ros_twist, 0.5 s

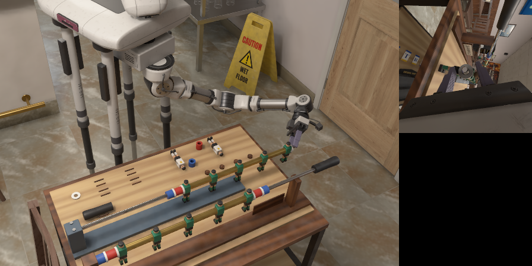R 803 204 119, 35 -89 -30, 40 -14 90, 47. Base. Camera 1338 -1047 1371, -47 57 -68, 75 66 4

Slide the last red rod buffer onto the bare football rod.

twist: {linear: {x: -0.063, y: 0.038, z: 0.032}, angular: {x: 0.06, y: -0.07, z: -0.02}}
gripper: {position: 0.040}
cmd_vel: {linear: {x: 0.000, y: 0.000}, angular: {z: 0.000}}
